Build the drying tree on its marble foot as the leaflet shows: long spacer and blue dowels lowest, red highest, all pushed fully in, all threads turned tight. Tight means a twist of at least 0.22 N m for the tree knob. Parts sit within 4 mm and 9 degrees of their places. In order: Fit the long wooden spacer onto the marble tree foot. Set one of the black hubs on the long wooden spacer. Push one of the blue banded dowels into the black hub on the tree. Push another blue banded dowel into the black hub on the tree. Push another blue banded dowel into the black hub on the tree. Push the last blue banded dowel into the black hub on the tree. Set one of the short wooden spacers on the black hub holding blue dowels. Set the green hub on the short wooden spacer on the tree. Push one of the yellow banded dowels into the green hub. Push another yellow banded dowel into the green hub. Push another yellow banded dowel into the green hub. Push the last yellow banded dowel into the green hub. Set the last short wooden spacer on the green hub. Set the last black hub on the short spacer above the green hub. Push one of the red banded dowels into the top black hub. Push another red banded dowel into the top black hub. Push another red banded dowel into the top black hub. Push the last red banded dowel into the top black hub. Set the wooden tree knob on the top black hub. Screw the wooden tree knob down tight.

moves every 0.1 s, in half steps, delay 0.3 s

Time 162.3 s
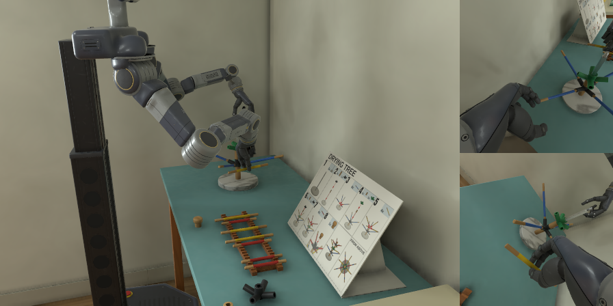C519 R513639626524597501467507594006t515535624i524556625m506556625r490542556l478542551e476591532 L508618728473593476407481531043t515482625i524424625m506424625r490460566l479461560e428580723

R537444573507494489500e544458560
R537446576507494489500e539456565
R535454581508494490500e530464573
R531464586506494491500e522468583
R527476591506496491500e514470588
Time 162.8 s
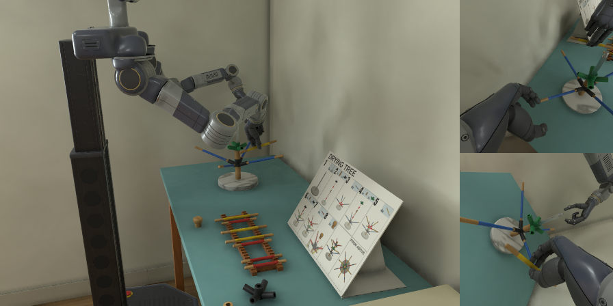C519 R524623647533594508462505593006t515535624i524556625m506556625r490542556l478542551e489581548 L508618728473593476407481531043t515482625i524424625m506424625r490460566l479461560e428580723

R523488596506496491500e503472594
R516500596506494491500e494478597
R508510591506494491500e484482596
R502518576505496492500
R497524556505498492500
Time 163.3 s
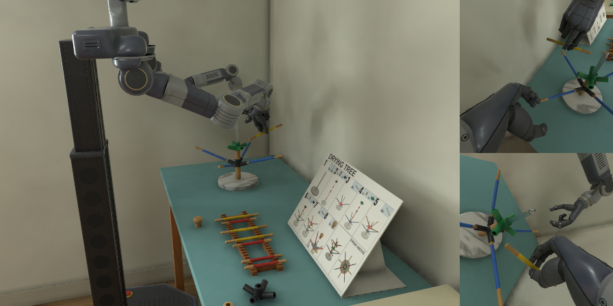C519 R533617673538591515458503591006t515535624i524556625m506556625r490542556l478542551e494572571 L508618728473593476407481531043t515482625i524424625m506424625r490460566l479461560e428580723

R488530526
R483530503
R489518493
hold
hold
